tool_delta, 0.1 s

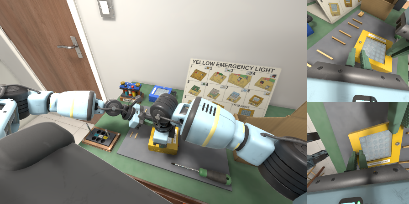R 36 463 266, 1 100 0, 22 0 98, 9. L 4 462 377, 83 55 4, 5 1 -100, 16. Base. Camera 1415, 0 66 76, 100 0 0

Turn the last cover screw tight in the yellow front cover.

R500501501500500561499 L495500502500498500500 B500500500
